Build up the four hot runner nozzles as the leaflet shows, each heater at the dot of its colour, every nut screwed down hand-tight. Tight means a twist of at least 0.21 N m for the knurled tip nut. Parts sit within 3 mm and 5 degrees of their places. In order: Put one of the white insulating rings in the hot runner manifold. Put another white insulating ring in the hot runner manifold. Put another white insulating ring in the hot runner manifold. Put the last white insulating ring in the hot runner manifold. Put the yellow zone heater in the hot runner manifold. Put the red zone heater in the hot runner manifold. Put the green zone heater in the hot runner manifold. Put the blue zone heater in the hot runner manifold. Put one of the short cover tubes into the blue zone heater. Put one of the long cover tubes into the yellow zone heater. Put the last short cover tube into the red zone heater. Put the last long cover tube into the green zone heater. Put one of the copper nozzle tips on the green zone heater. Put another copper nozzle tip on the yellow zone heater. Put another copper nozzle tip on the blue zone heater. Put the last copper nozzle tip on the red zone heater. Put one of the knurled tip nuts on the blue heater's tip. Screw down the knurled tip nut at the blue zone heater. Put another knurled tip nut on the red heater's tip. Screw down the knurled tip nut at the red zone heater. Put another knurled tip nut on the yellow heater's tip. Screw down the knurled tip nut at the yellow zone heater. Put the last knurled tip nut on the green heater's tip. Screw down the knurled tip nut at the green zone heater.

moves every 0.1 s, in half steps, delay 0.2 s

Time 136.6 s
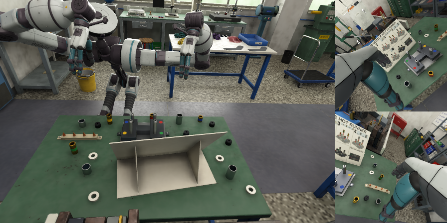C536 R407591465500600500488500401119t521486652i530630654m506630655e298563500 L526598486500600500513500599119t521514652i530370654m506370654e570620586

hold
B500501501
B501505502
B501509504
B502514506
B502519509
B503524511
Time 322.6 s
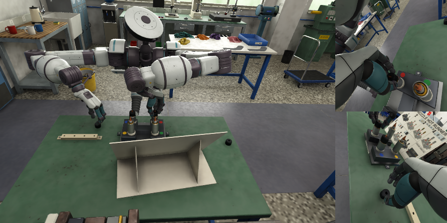C536 R413662453500600500582500442039t521529653i534588655m509588654e301618537 L491647455499600500431499428023t524463653i534419654m509420654e571583480

Lt498487496
L501500498498500499500
hold
L500500500
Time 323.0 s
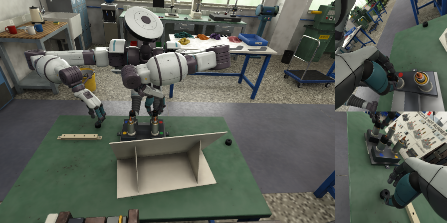C536 R413662453500600500582500442039t521529653i534588655m509588654e301618537 L491647455500600501418500443023t523463653i533420654m509420654e568577480

Lt499493498i500503499m500503499
Lt501500500i500499500m500501500
Lt500501500m500499500
L500500500500498500500
L501502498500484500500t500501500i500499500m500499500
L499500497500458500500i500499500m500499500e505498503
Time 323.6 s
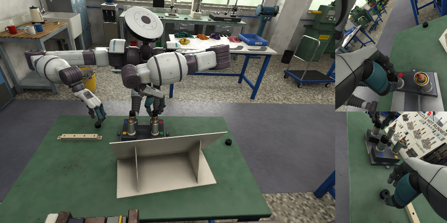C536 R413661453500600499582500442039t521529653i534588655m509588654e301618537 L492647455500600500418500443026t523465653i534418654m509419654e568577480

L501500498500430500500t500505500i500495500m500495500e512496507
L501500498500408500500t499506500i500493500m500494500e527498514
L503500499500396500500i500495500e543500522
L504500500501390503500i500498500m500498500
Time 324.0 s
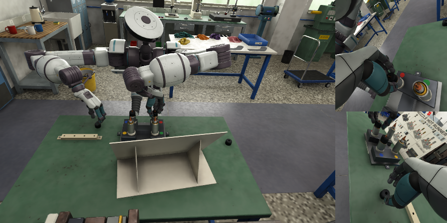C536 R413662453500600499582500442039t521529653i534588655m509588654e301618537 L492647455500600499442500418032t523468653i534415654m509415654e569577481

L504498500501388503500t499501500i500501500e581534533
L504502500501388503500i500501500e596564535
L504502500501388503500e605580543
L503500502501388503500
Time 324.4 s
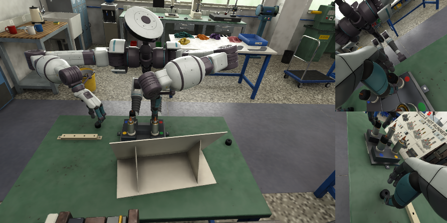C536 R413662453500600499582500442039t521529653i534588655m509588654e301618537 L492647455501600499515499401039t522471653i534412654m509412654e579579486

L505500503500388504500e599536572
L502496504500388504500
L502498504500392504500
L502498504498398503500
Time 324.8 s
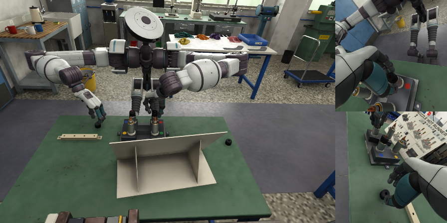C536 R413662453500600499582500442039t521529653i534588655m509588654e301619537 L492648455502600500581499441039t522472653i534413654m509412654e599589496

L501500503498404503500e551462578
L500498504498414503500
L500498504496422502500e520442559
L500500504496426502500
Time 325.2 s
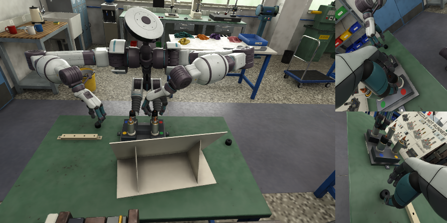C536 R413661453500600499582500442039t521529653i534588655m509588654e301619537 L492647455501600501600499507039t522472653i534413654m509412654e612586511

L498498503496432502500e502448539
L498500503497436501500e503480518
L499500502498436499500e504508500
L500502500498434499500e504526486
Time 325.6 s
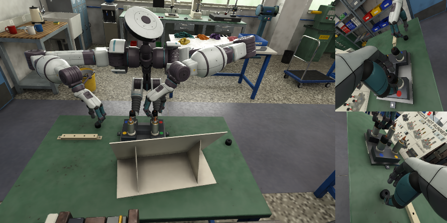C536 R413662453500600500582500442039t521529653i534588655m509588654e301618537 L492647456499600501584500554039t522472653i534413654m509412654e614575521

L500500500497430501500e496536472
L497500501497426501500e490544456
L496500502498418499500e471548433
L496502502499408497500e450550410
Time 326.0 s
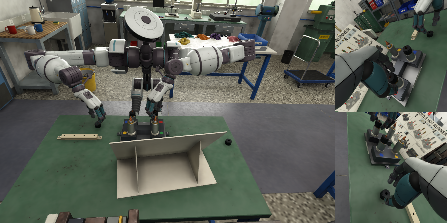C536 R413661453500600499582500442039t521529653i534588655m509588654e301618537 L492647456499600501550500587039t522472653i534413654m509412654e614578519

L496500500499400497500
L494502499499394497500
L494498499498390496500
L496498500499392494500e380446424
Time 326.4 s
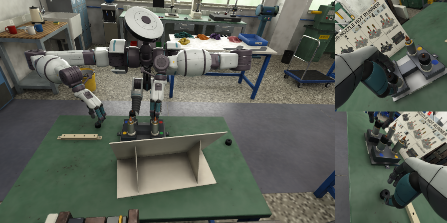C536 R413662453500600500582500442039t521529653i534588655m509588654e301618537 L492648456498600501487499599039t522472653i534413654m509412654e606587504

L498498499500392496500e383436442
L499498497500390496500e389426460
L499500497500396496500e402432472
L499498497501410494500e420436486
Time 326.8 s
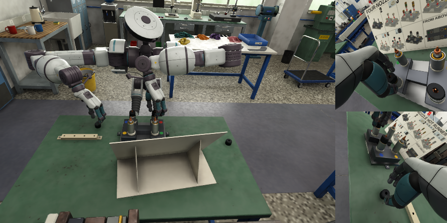C536 R413662453500600500582500442039t521529653i534588655m509588654e302618537 L491648456497600499422498562039t522472653i534413654m509412654e585577490

L499496497502436497500
L500498500502466497500
hold
hold
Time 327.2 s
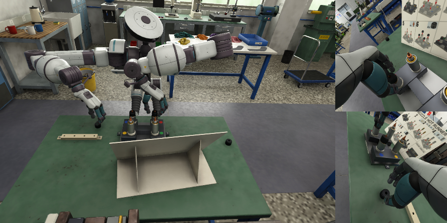C536 R413662453500600500582500442039t521529653i534588655m509588654e301618537 L491647455499600499401499511039t522472653i534413654m509412654e569566486

hold
L500498500500502500500t500498500i500502500m500503500
Lt500494500i500506500m500506500
L500500500t500491500i500509500m500509500
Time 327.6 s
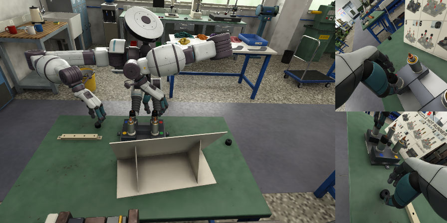C536 R413662453500600499582500442039t521529653i534588655m509588654e301619537 L491647455500600500400500510039t522472653i534413654m509412654e568566486

L500502500500502500500t500489500i500511500m500510500
Lt500499500i499500500m500500499
L500500500500506500500t500496499i499501499m500501499
L497502501500528500500t501490497i499503498m500503498e511494509
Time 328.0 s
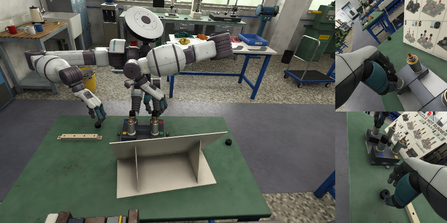C536 R413662453500600499582500442039t521529653i534588655m509588654e301619537 L491647455500600500401500511023t522464653i534420655m509420655e568566486

L499500502500554500500t501487496i499506498m500506498
L501500503500580500500t501487496i499509498m500508498
L502500504499598502500e577514538
L502500504499610502500e592518552
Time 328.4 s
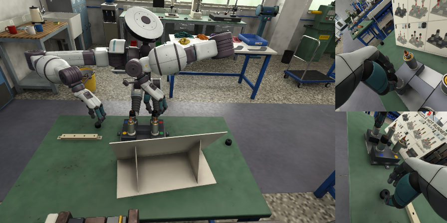C536 R413662453500600500582500442039t521529653i534588655m509588654e301619537 L491648456500600500407500536022t522462652i533419654m509419654e571566487

L501500503499612502500i499508498
L501500503501612503500e617546570
L503500502501610503500
L503500502501606503500e612564578
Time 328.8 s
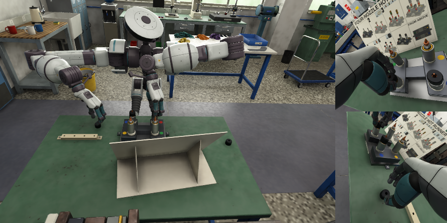C536 R413661453500600499582499442039t521529653i534588655m509588654e301618537 L491648456501600500457500590022t522462652i534420654m509419654e588569496

L502500501500600504500
L502500501501592506500e578560564
L502500501501586506500
L502500501502580504500e541540537
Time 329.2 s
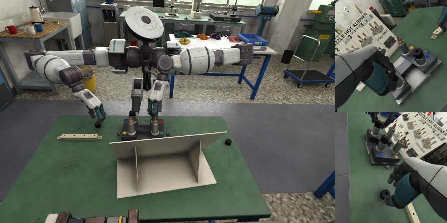C536 R413662453500600499582500442039t521529653i534588655m509588654e301619537 L492648456501600500528500596022t522463652i534420654m509420654e608581510

L500500500501578503500
L500500500501574503500e518560502
L501500498502574504500
L501500498503576502500
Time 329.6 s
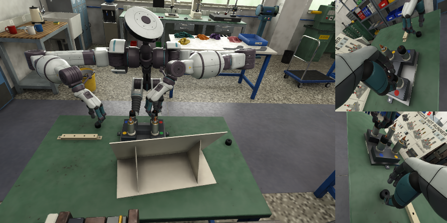C536 R413662453500600499582500442039t521529653i534588655m509588654e301619537 L492647456501600499575500566022t522463652i534421654m509420654e617589517

L501500498502578501500
L500500500503580499500
L501500498503588499500e464530445
Re500504500 L499500497503596499500
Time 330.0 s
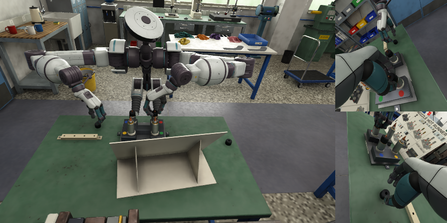C536 R413662453500600499582500442039t521529653i534588655m509588654e301619537 L492647456499600499598501519022t522463652i534421654m509420654e617601513

L498500499501604498500e433526419
L498502499501608498500e421522414
L497500498501612498500
L497500498499612497500e407492422
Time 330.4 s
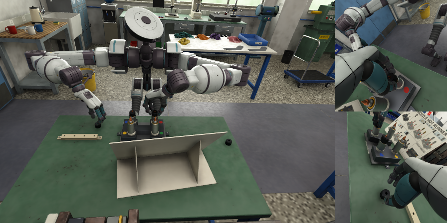C536 R413662453500600500582500442039t521529653i534588655m509588654e301619537 L492647455499600500588501452022t522463652i534421654m509420654e608607501

L497502498500610496500e406482428
L497500498499610494500e408476436
L496500500499612494500t499486496i499506498e409442449
Re499494502 L496500500499612494500e417390470
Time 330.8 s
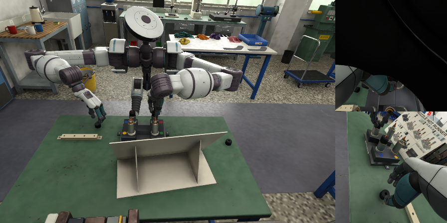C536 R413662453500600500582500442039t521529653i534588655m509588654e302618537 L492648455498600500529501404022t522464652i534421654m509421654e591608486

L496498500498610496500e420358488
L497498501498608496500e429368501
L497498501496598495500e446406504
L497500501496580495500e462438505
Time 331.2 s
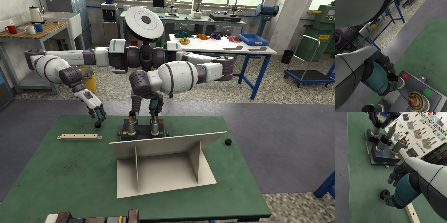C536 R413662453500600500582500442039t521529653i534588655m509588654e302618537 L492648455498600501454500411022t523463652i534420654m509420654e575591479

L500500500498550496500
hold
hold
hold
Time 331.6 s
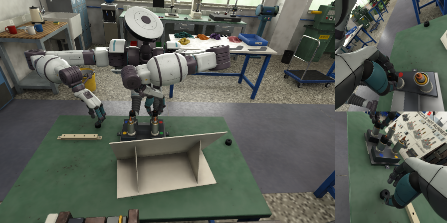C536 R413661453500600500582500442039t521529653i534588655m509588654e301618537 L491648455500600501418501443022t523463652i534420654m509420654e568578480

Lt498490498i499506499m500506498
L500498500497498501500t499496499i500502499m500502499
Lt501500500i500499500m500499500
L500500500498494499500t500501500
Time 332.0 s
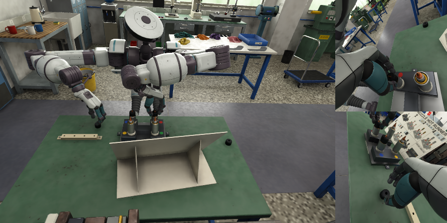C536 R413662453500600500582500442039t521529653i534588655m509588654e301618537 L491648455500600501418501443022t523463652i534420654m509420654e567578480

L498500499498472499500i500499500m500499500e501494503
L499500497500446500500t500501500i500499500m500499500e507492507
L502500497499418502500t500502500i500497500m500498500
L504500498499400502500t500506500i499495500m500494500e534502517
